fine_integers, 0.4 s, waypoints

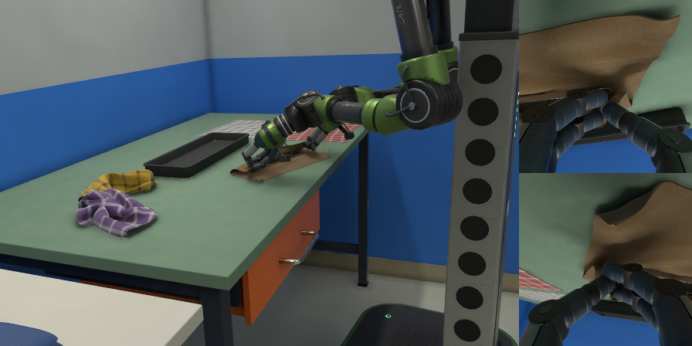R 396 -102 835, 66 -16 -73, 1 98 -21, 0, tips 0 0 143, 12 6 145, -12 13 146. L 458 167 834, 66 -16 -74, 39 91 14, 0, tips 0 6 142, 12 -7 145, -12 -8 146. Base. Camera -250 1322 1204, 49 -82 -28, -87 -50 -5
39591,-10182,83480,-883,24091,-2569,0,0,48,14330,1151,588,14548,-1151,1275,14565,45780,16663,83411,5419,23364,-160,0,0,562,14235,1152,-680,14509,-1152,-819,14565,0,0,0

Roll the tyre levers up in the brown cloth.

39162,-10132,83109,-773,24094,-2611,38,0,1069,13794,1152,-307,14156,-1151,382,14234,45369,16801,83127,5406,23386,-129,0,0,-183,13898,1152,203,14113,-1151,146,14145,6,-3,-2
